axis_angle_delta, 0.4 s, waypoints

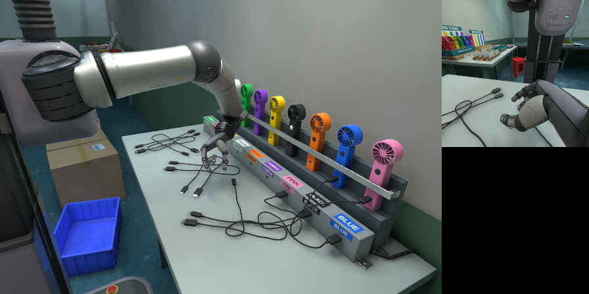R 403 -136 884, -17 -73 -66, -97 22 0, 19, tips 13 18 104, 13 61 105, 5 37 62, -8 34 56. Base. Camera 80 -724 1269, 45 78 -43, 87 -49 1

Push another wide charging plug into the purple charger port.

position: -1.7 3.4 -3.9; rotation: 0.05 -0.02 -1.00 27.3; gripper: 1.9; thumb: 0.0 0.0 0.0; middle: -0.1 0.0 0.0; ring: 0.0 0.1 0.0
base: 0.0 0.0 0.0
